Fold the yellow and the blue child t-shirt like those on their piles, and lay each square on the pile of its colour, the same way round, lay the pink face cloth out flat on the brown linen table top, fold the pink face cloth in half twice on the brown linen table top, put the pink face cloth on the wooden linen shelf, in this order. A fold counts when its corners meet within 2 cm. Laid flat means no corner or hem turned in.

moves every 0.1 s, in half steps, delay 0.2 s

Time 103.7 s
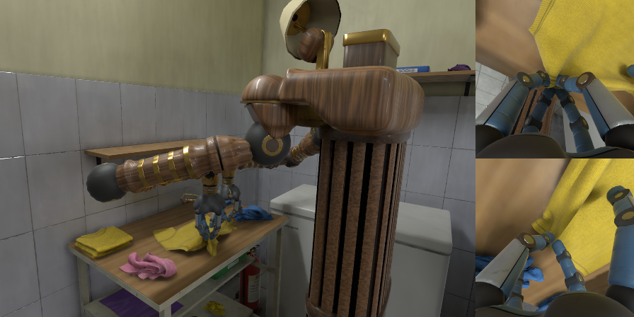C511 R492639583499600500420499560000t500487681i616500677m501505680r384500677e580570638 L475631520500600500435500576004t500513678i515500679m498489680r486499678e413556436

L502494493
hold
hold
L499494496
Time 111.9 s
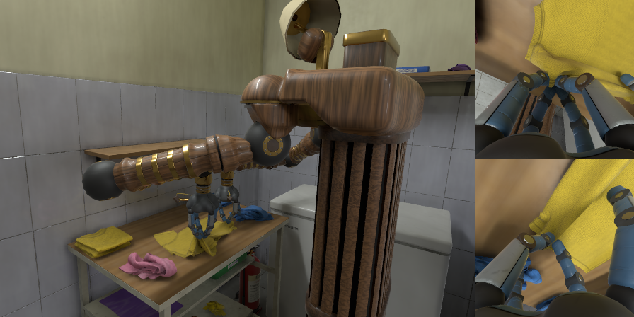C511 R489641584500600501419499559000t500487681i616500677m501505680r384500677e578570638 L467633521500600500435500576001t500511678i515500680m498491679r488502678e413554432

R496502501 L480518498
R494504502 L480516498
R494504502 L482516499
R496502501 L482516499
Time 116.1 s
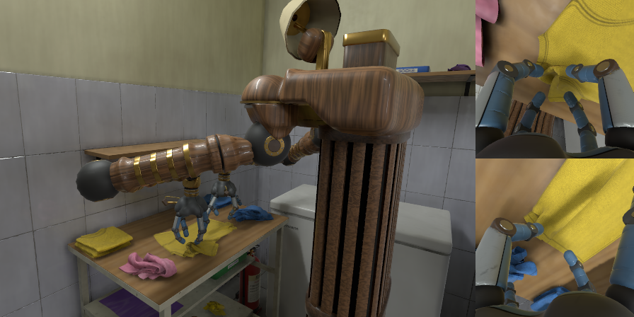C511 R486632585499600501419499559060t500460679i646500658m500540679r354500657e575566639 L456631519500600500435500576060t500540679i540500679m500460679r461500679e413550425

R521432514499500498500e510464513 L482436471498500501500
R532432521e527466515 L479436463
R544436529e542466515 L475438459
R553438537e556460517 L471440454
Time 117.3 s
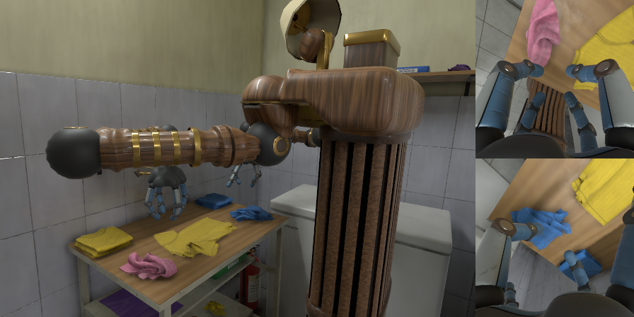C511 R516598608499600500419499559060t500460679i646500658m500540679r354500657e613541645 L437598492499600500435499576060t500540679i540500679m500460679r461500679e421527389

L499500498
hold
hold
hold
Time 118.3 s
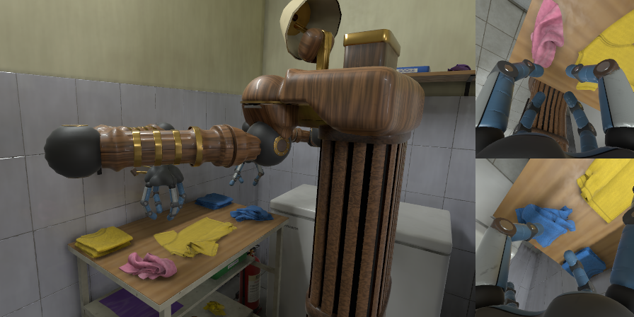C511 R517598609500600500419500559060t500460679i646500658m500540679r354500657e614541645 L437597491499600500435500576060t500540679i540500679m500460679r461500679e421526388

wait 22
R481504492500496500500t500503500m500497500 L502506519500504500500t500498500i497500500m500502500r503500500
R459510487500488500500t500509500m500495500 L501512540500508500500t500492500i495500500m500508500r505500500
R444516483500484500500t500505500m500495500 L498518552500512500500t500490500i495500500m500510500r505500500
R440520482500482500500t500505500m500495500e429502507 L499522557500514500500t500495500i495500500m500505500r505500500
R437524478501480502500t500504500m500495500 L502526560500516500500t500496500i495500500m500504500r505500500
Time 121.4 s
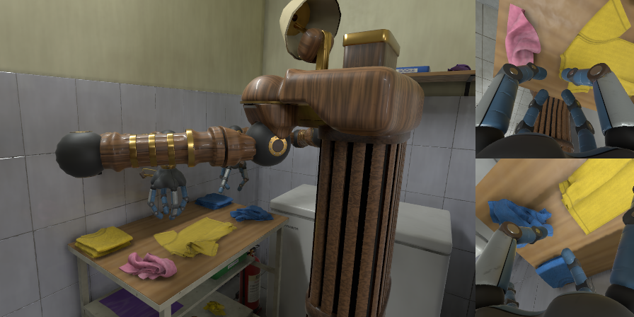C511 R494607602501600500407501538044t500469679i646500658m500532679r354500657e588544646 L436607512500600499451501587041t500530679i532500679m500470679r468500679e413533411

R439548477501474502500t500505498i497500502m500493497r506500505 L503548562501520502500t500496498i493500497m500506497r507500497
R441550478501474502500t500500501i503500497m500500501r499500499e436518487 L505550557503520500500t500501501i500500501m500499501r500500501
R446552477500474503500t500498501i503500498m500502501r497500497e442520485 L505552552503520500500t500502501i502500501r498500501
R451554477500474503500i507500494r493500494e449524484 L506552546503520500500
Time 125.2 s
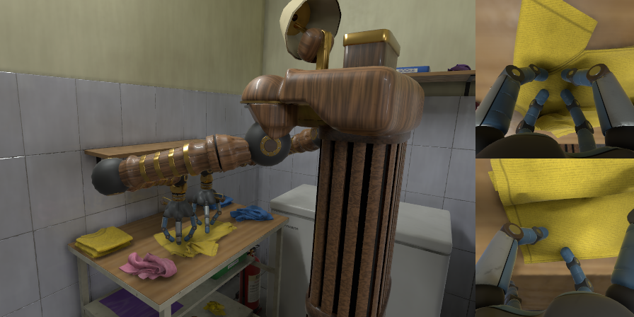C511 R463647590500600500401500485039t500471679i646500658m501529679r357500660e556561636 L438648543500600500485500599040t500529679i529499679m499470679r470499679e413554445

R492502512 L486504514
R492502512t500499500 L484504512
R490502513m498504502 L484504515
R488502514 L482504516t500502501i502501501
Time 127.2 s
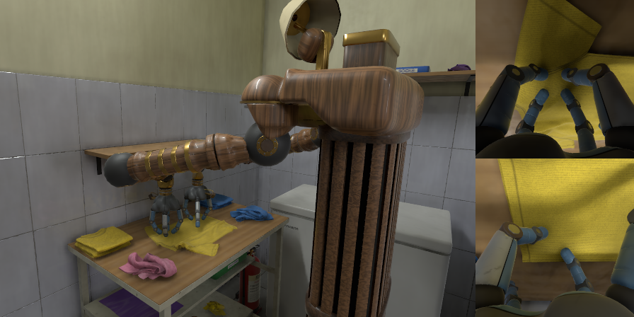C511 R450648605500600500401500485040t500471679i646500658m499531679r357500660e550560633 L419647562500600500485500599040t500530679i529500679m500470678r470500679e414552460

R495502507t500499500m500504502 L492502506
Rm500503502 Li502500500m500500501
Lt500501500
hold
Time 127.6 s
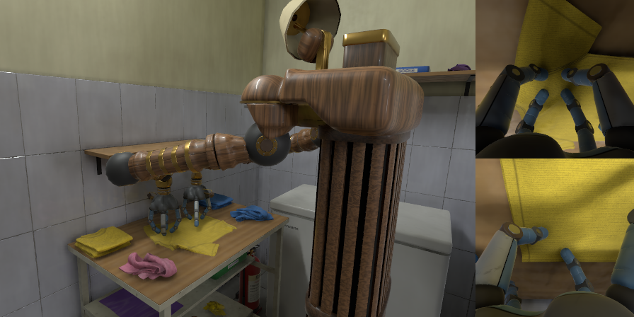C511 R449648607500600500401500485040t500470679i646500658m499530679r357500660e549560633 L418648563500600500485500599040t500530679i530500679m500471679r470500679e415552462

hold
R501502502m500503502 L497504500r499500500
R498504504 L496504501
R495502504m500503502 L494502502
R494502505 L490504503m500499500
R492502506 L488504504
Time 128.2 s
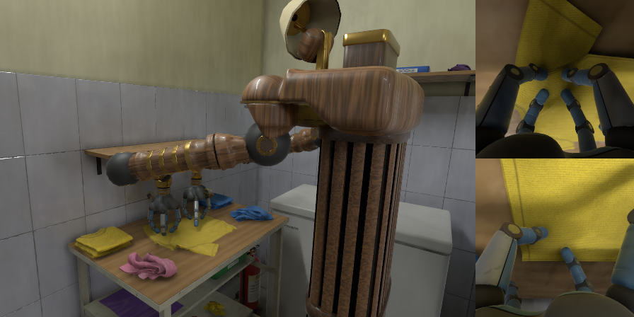C511 R448648607499600500401499485040t500470679i646500658m500529679r357500660e548560633 L417648564500600500485500599040t500530679i530500679m500471679r470500679e415552462

R492502506 L488504504i501499501
R492502506 L488504504t500501501
R491502507 L485502504
R491502507m498505502 L485502504
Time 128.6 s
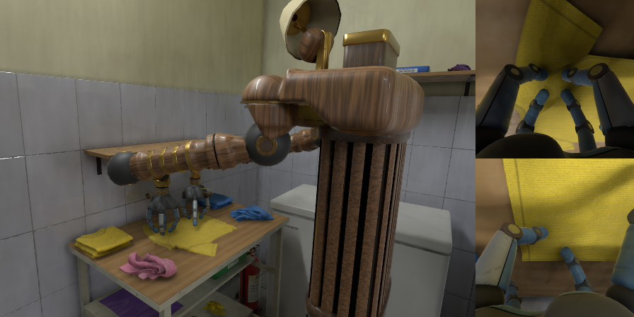C511 R446648609500600500401500485039t500470679i646500658m501529679r357500660e547560632 L415648565500600500485500599040t500530678i529499678m500471679r470500679e415552464

R491502507 L488504504t500501501
R492504506 L490504503i502501501
R494502505 L490502503
R495502504m497506502 L491502502
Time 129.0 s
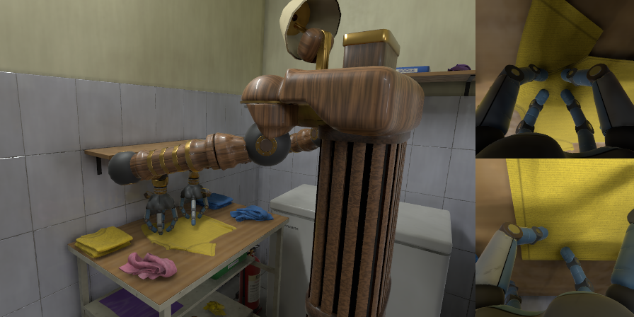C511 R444648610500600500401500485039t500470679i646500658m501528679r357500660e545560631 L412648566500600500485500599039t500529679i529499679m500470679r470500679e415552465

Lr501501500
Rm497507502 Lt500502501
Rm497507502 Li503500501m501499500
Lm501499501r501501501
R502502499m497506503 L500502497i503500502m502499501
R505502496 L502502496
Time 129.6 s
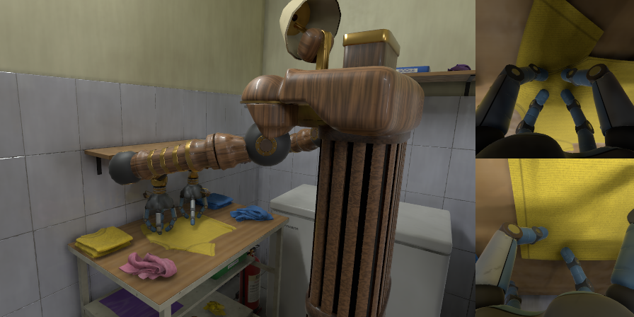C511 R444648611500600500401500485040t500470679i646500658m500530678r357500660e545560631 L411648566500600500485500599040t500529679i530500679m499470679r470500679e416551465

R506502495 L505504493t500502501m501500500
R509504495 L508504491i502500501
R511504494 L508502491r499500500
R511504494 L508502491t500501500
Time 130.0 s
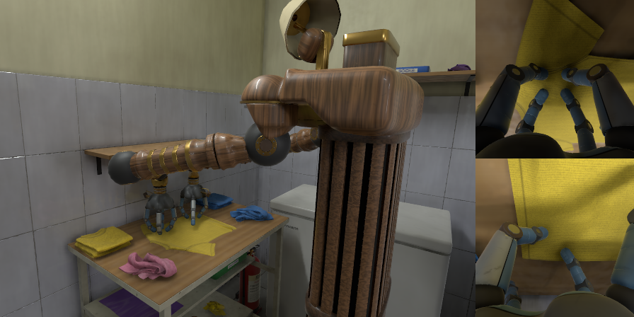C511 R444647610499600500401499485042t500470679i646500658m498532679r357500660e546560632 L412647566500600500485500599041t500530680i530501680m501470679r471501679e415551464

R508504494m501503501 Li502498501
Rm501502501 L503504495i502498500
Rm502502501
Rm503501501 Lm499499501r498499500
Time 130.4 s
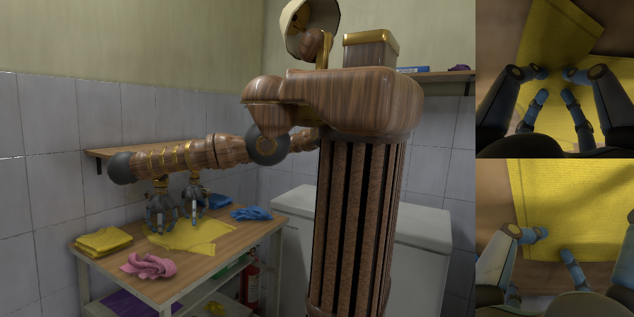C511 R446647609499600500401499485042t500470679i646500658m497532679r357500660e547560632 L413647565500600500485500599041t500531679i530501679m501470679r471501679e415551463

L500502497t500500499
R508494497t500505500m502494500r498500498 L502494493
R515478490499498496500t500511500m501488500 L510478487i501498500
R523470484499494496500t500512500m500486499 L515468478500496500500t500499500i500499500m499499500
R529470479499486498500t500502499i499500501m500494498 L524468469500488500500i499500500m500500499r501500500
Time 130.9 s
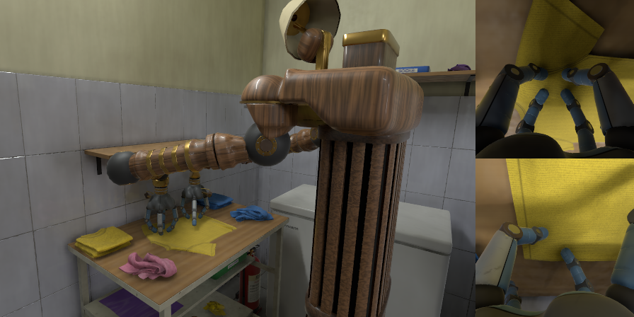C511 R447647609500600500401500485037t500473679i646500658m500530680r357500660e548560633 L414647564500600500485500599041t500531678i531500679m500470679r470500679e414550462

R537478476500480500500t500505497i495500505m500490495r500500499 L532476457499480498500i498501500
R541482475500478500500t500501500i501500500m500499499r496500497e520488512 L538482445499478498500
R546482471499474498500t500505500i499500501m500495499r497500497e520486512 L540484435499476498500
R551480467499472498500t500505498i497500502m500493497r499500499e526490513 L542482431499474498500
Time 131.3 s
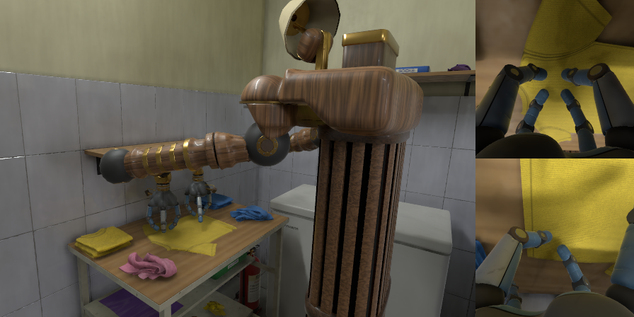C511 R454641604500600500403500474016t500481677i644500659m500517677r359500662e553557636 L420641556500600500474500597040t500530678i530499679m500470679r470500679e412548452

R555484464499472498500t500506497i491500507m500492496r505500504e527492512 L543480428499474498500
R560486463499472498500t500498501i503500497m500504502r495500495 L541476429499474498500
R561488462499472498500t500499501i507500494m500503502r494500494 L539474431499474498500
R563490460499470498500t500501500i506500495m500499500r496500497 L539472431497474500500
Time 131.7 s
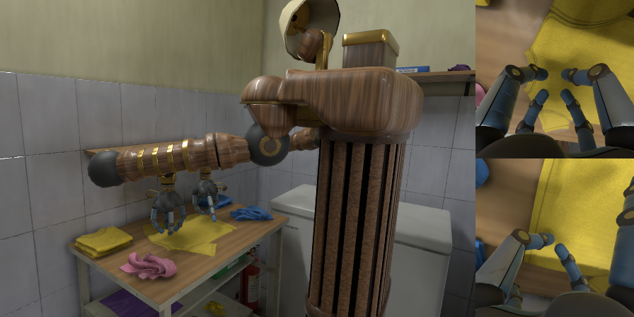C511 R465637597500600500411500454004t500487676i635500667m500511674r363500665e561555639 L429637541500600501456499590040t500530678i530500679m500470679r471500679e411547438

R563492463499470498500t500498501i508500493m500502502r493500493e529490510 L538472429497474500500
R561494462499472498500t500499500i506500495m500501500r493500494 L537472430499474498500
R559498461499474498500t500497502i507500494m500504503 L533472433499474498500e508502445
R557502463499478498500t500501500i504500497m500499500r496500496 L532470437499476498500
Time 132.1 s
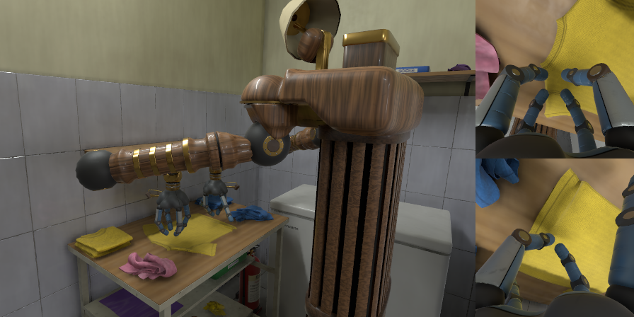C511 R479635589500600500424500435009t500485677i640500663m500514677r360500663e568553642 L437630526499600501439499579040t500530678i530500679m500470679r471500679e412545424

R555508464499482498500t500504498i498500502m500494497r501500501 L528472442498480497500
R552516466499486498500t500499501i501500499m500501501r498500498 L525474447496480498500
R548518470499488498500r495500496 L521476453497482500500
R542516472500488500500r496500496e510504500 L519478459499486498500
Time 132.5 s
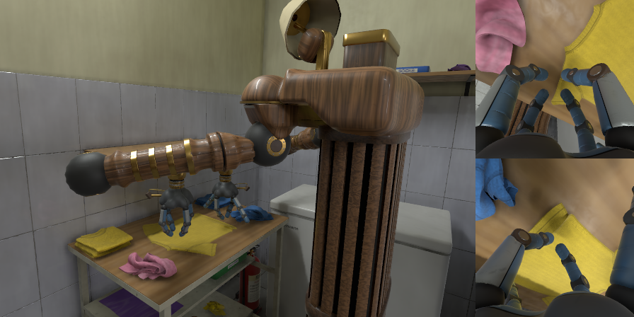C511 R491637581500600500435500424007t500486677i644500660m500513676r358500661e574555643 L444624513500600501426500567040t500530678i530500679m500470679r471500679e414544412

R529512479500492500500m500502501 L515484470499490498500
hold
hold
R501500502
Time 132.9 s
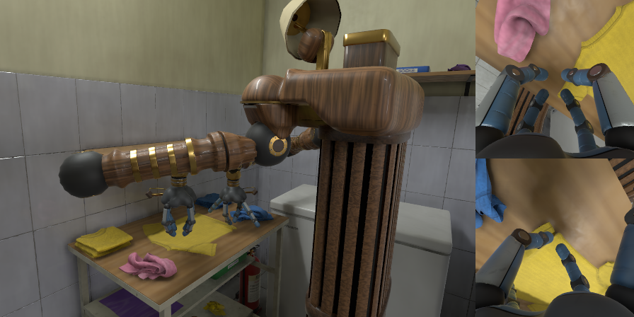C511 R498640576500600500441500419014t500483679i646500658m500517679r354500658e577555643 L447620505500600500419500559040t500530678i530500679m500470679r471500679e415543406

L502500499
R503504500
R503514500
R503524500
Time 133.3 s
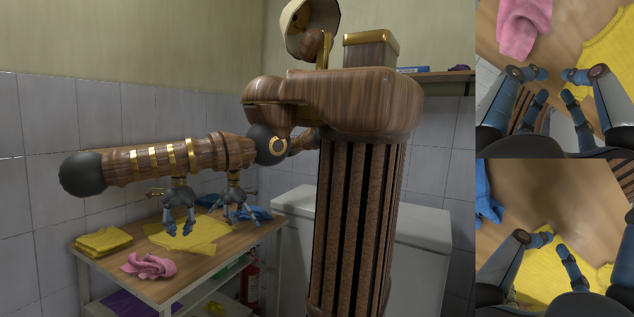C511 R498640576501600500441500419014t500483679i646500658m500517679r354500657e577556643 L447620505501600500419501559040t500530678i530500679m500470679r471500679e415543406

R502526503
R504518502501500502500
R503508500
R502500499
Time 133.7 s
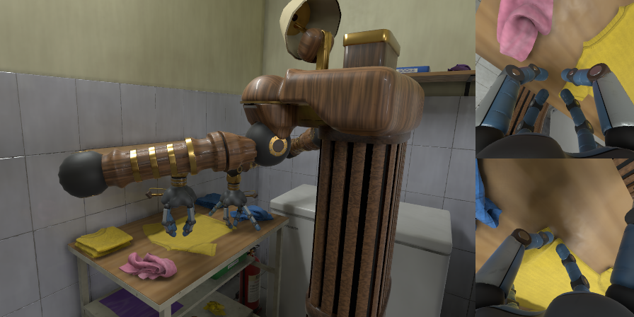C511 R499645577501600500441500419014t500483679i646500658m500517679r354500657e578558642 L447620505501600500419501559040t500530678i530500679m500470679r471500679e415543406

hold
hold
R502502499
R502510499
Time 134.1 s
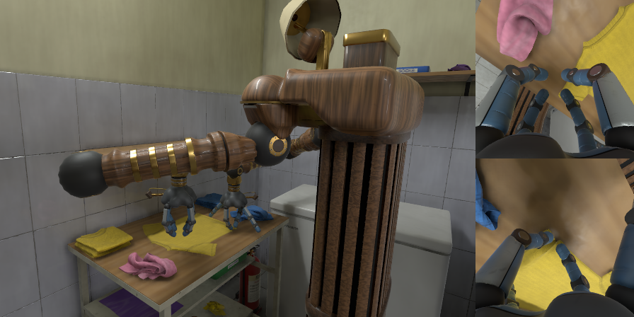C511 R499646577500600500441500419014t500483679i646500658m500517679r354500657e578558642 L447620505501600500419501559040t500530678i530500679m500470679r471500679e415543406

R502514499
R502516499
R503516500
R503512500
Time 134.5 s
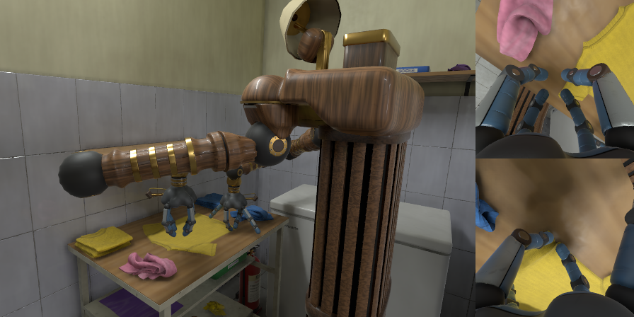C511 R499648577500600500441500419012t500484678i646500658m500516679r354500657e578560642 L447620505500600500419501559040t500530678i530500679m500470679r471500679e415543406

R502510499
Rt500497502
R502508499
Rt500496502m500502501
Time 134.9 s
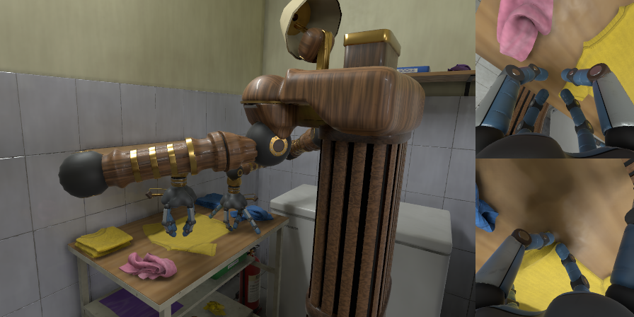C511 R499648577500600500441500419011t500485678i646500658m500515678r354500657e578560642 L447621505501600500419501559040t500530678i530500679m500470679r471500679e415543407

hold
Rm500503502
Rt500496503
Rt500495503m501504502
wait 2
Rt500494503
Rm500504502
hold
Rt500494503m500505502
Rt500493504
R503508500t500487503m500511502
R504508502t500479503m500518502
R507508505t500476503m500521502
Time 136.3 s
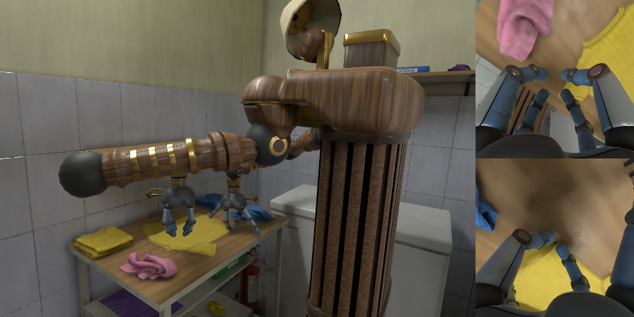C511 R499648576500600500441500419014t500484678i646500658m500518679r354500657e577560642 L447620505501600500419501559040t500530678i530500679m500470679r471500679e415543406

R508508507t500478503m500520502
R506508508t500481503m500517502
R506508508t500483504
R507508509t500495502i499500500m499502501r501500501
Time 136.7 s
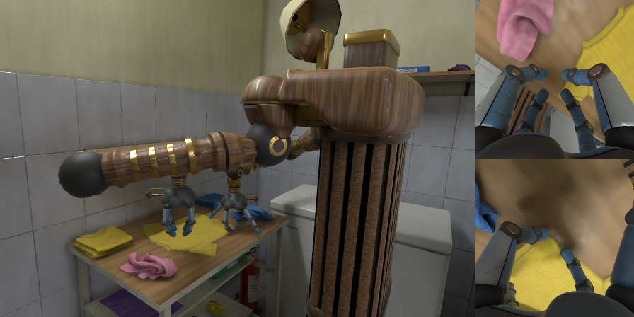C511 R499648577500600500441500419042t500470676i646500658m501531677r354500657e579560642 L447620505501600500419501559040t500530678i530500679m500470679r471500679e415543406

R509508511t500503501i496500503m499493499r505500505
R509508511t500505500i492500506m499489498r508500506
R507508509i492500506r508500506
R505506506i492500506r508500506 L503498500
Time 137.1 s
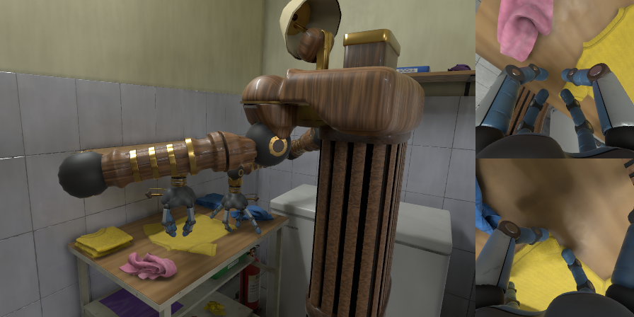C511 R500648578500600500441500419033t500475675i642500660m500528676r358500661e581559642 L447620505501600500419501559040t500530678i530500679m500470679r471500679e415543406

R504506505t500498502i492500506r508500506
Ri492500505r508500505
R502508503t500498502i492500505r508500505
Ri492500505m500497500r508500505
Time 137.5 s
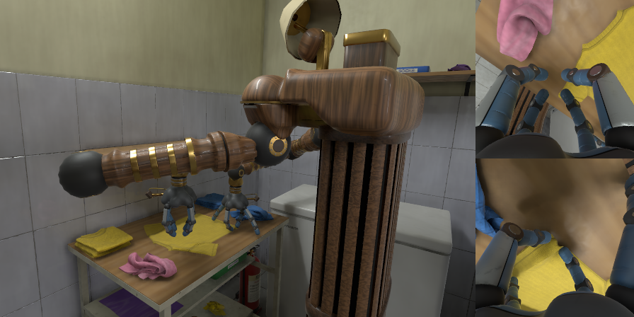C511 R500649579500600500441500419026t500478674i632500668m500524675r368500668e581559642 L447620505501600500419501559040t500530678i530500679m500470679r471500679e415543406

Ri492500504r508500505
Ri492500504r509500505
Rt500498502i493500504r508500504
Rr506500503
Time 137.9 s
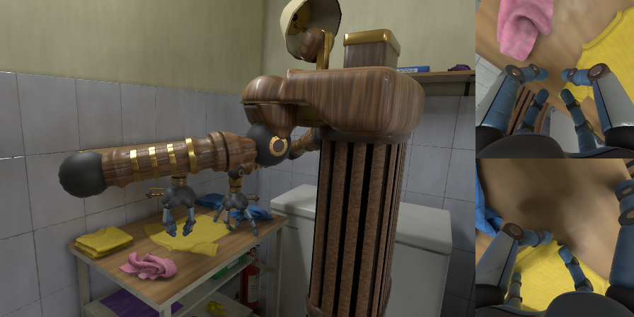C511 R500649579500600500441500419025t500479674i622500673m500523675r377500674e581559642 L447620505501600500419501559040t500530678i530500679m500470679r471500679e415543406

Ri495500503r505500502
R504502502m499497499
R504498502
R502492503t500499501
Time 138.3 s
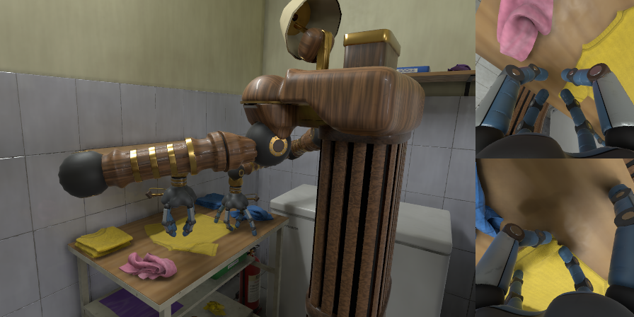C511 R500648579500600500441500419024t500479674i617500676m500522675r383500676e581559642 L447620505501600500419501559040t500530678i530500679m500470679r471500679e415543406

R503488500
R502486499m500498500
R502486499
R502488499t500501500
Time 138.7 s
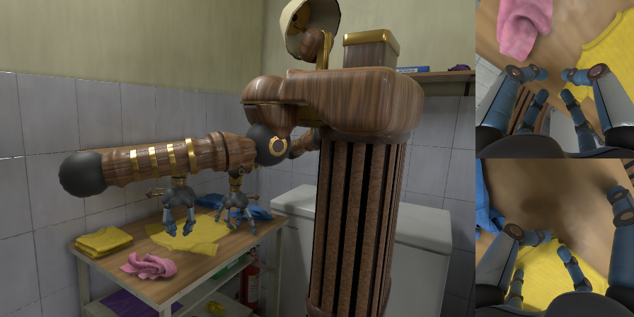C511 R500646579500600500441500419023t500478675i616500677m500520674r384500677e581558642 L447620505501600500419501559040t500530678i530500679m500470679r471500679e415543406

R500490497t500496503i530500481m500506504r470500481
Rt500498503m500504504
Rt500499503r475500483
Rt500500501i507500494m500499500r492500493
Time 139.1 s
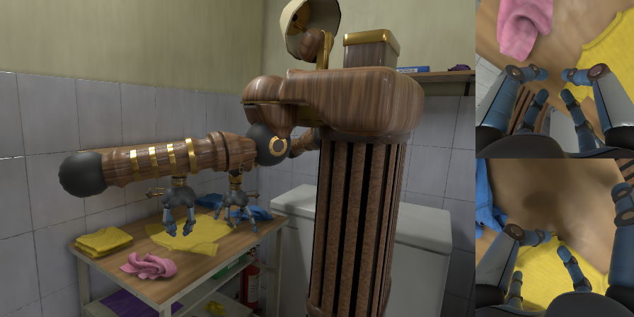C511 R500644579500600500441500419028t500476678i638500665m500523677r363500665e581557643 L447620505501600500419501559040t500530678i530500679m500470679r471500679e415543406

Rt500502501i502500498m500498501r497500497
Rt500505500m500496500
R502498499i502500498r499500499
Rt500506500m500495500
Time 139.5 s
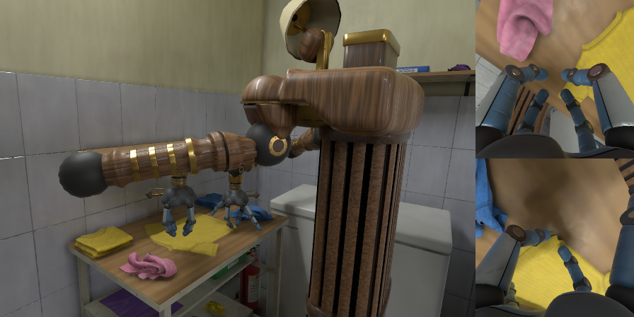C511 R500644579500600500441500419025t500478679i643500660m500522679r355500658e581557643 L447620505501600500419501559040t500530678i530500679m500470679r471500679e415543406

Rt500505500m500495500
Rt500505500
Rt500505500m500495500
Rt500505500m500495500
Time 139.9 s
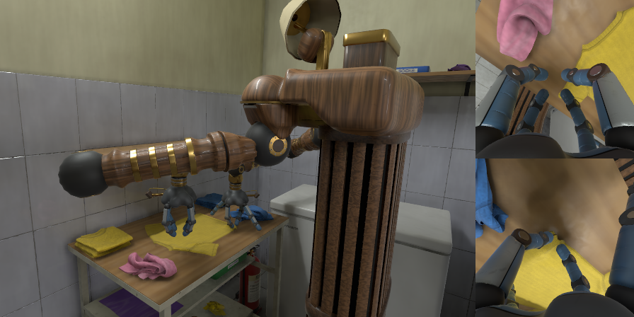C511 R500644579500600500441500419012t500485679i643500660m500517679r354500657e581557643 L447620505501600500419501559040t500530678i530500679m500470679r471500679e415543406

Rt500505500m500495500
Rt500506500m500494500
Rt500505500m500494500
Rt500506500m500494500
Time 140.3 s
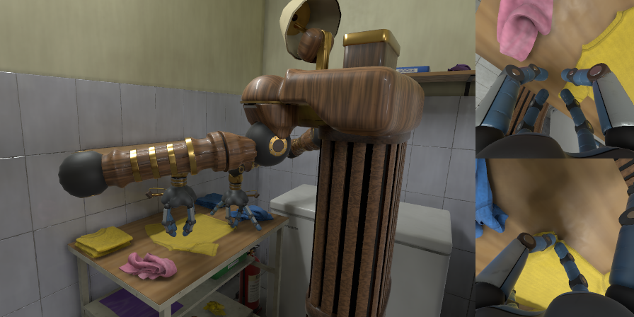C511 R500644579500600500441500419001t500491679i643500660m500511679r354500657e581557643 L447620505501600500419501559040t500530678i530500679m500470679r471500679e415543406

Rt500506500m500492500
Rt500506500m500492500
Rt500507496i502500498m500489496r502500502
Rt500511494i498500502m500484492r505500505
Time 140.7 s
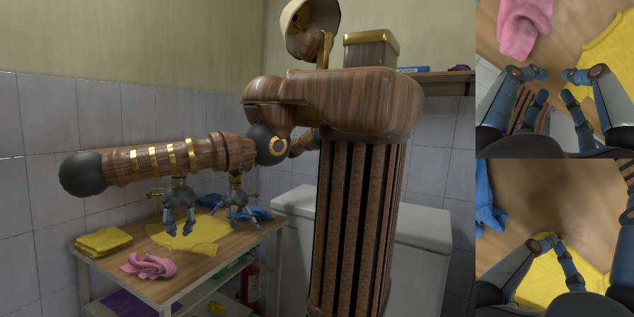C511 R500644579500600500441500419000t500493682i643500660m500509683r354500657e581557643 L447620505501600500419501559040t500530678i530500679m500470679r471500679e415543406

Rt500513493i493500505m500482491r508500506
Ri491500507r508500506
Ri492500506r508500506
Ri492500505r508500506
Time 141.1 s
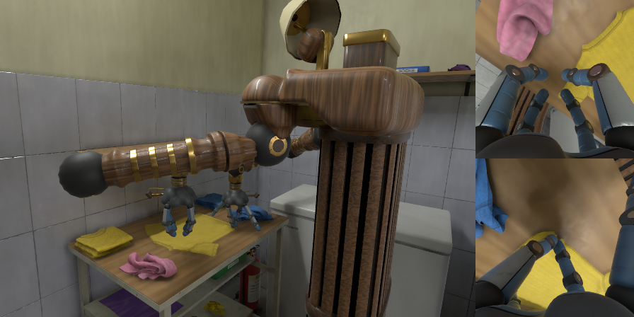C511 R500644579500600500441500419000t500493682i637500665m500508683r362500664e581557643 L447620505501600500419501559040t500530678i530500679m500470679r471500679e415543406

Ri492500505r508500505
Ri493500504r508500505
Ri492500505r508500505
Ri493500504r508500505
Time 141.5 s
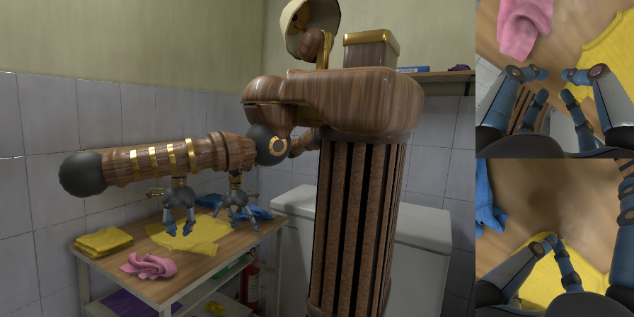C511 R500644579500600500441500419000t500493682i627500671m500507683r371500670e581557643 L447620505501600500419501559040t500530678i530500679m500470679r471500679e415543406

Ri494500503r509500505
Ri497500501r507500504
Ri498500501r505500502
Ri497500501r504500502
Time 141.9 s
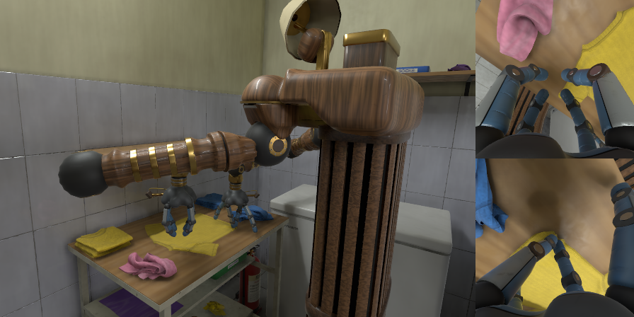C511 R500644579500600500441500419000t500493682i620500675m500507683r380500675e581557643 L447620505501600500419501559040t500530678i530500679m500470679r471500679e415543406

Ri496500501
Ri497500501
Ri498500501r501500500
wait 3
R500498497t500511494i502500499m500485492r498500499
R498496497t500499499i512500494m500499498r488500494
R496494495t500489498i521500487m500511497r483500491
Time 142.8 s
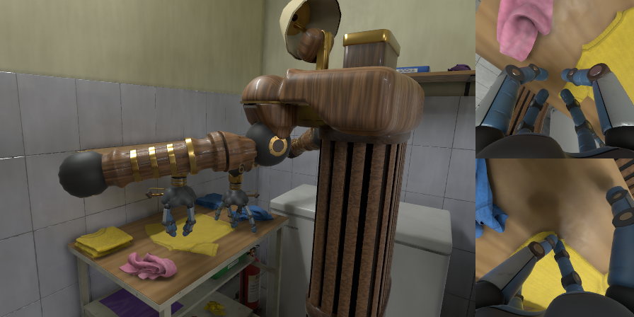C511 R500644579500600500441500419000t500493682i615500677m500507683r385500677e581557643 L447620505501600500419501559040t500530678i530500679m500470679r471500679e415543406

R496492495t500483498i523500486m500512495r478500486
R496492495t500484499i516500489m500517499r484500489
R496494495t500490499i512500491m500514500r486500489
R496494495t500496499i507500494
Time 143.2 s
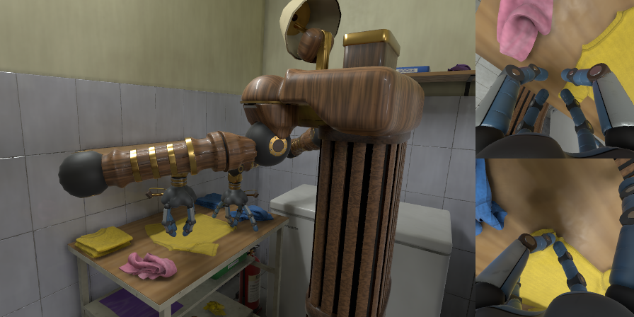C511 R499643578500600500441500419014t500481680i637500665m500514678r366500667e579557643 L447620505501600500419501559040t500530678i530500679m500470679r471500679e415543406

R495492497r494500495
R495494497r497500498
R498496497
R500496497
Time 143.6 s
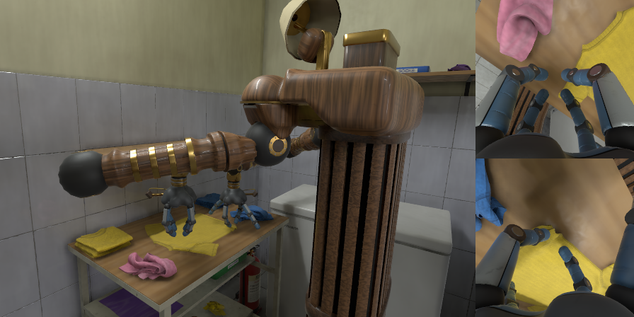C511 R498642577500600500441500419031t500474679i645500658m500525679r355500658e577557642 L447620505501600500419501559040t500530678i530500679m500470679r471500679e415543406

hold
hold
hold
R500496500500506500500t500495500m500505500
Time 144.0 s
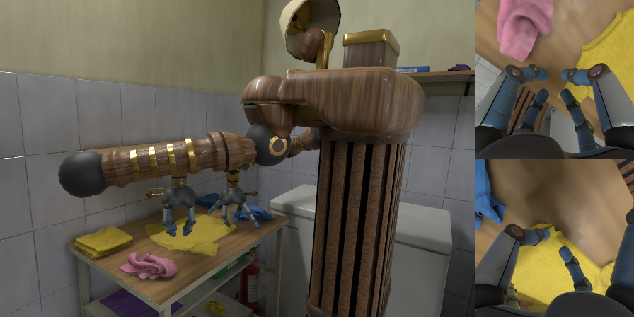C511 R497641577500600500441500419032t500474679i646500658m500526679r354500657e577557642 L447620505501600500419501559040t500530678i530500679m500470679r471500679e415543406

R498492501500514500500t500489500m500511500
R497490502500518500500t500485500m500515500
R497492502500518500500
R497492502501520502500
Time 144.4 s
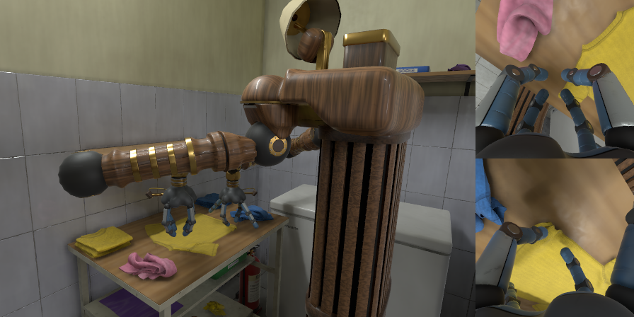C511 R497640577500600500434500425050t500464679i646500658m500534679r354500657e577557642 L447620505501600500419501559040t500530678i530500679m500470679r471500679e415543406

R495490504501522502500
R497490505500524500500
R497490505500524500500
R495490504500526500500
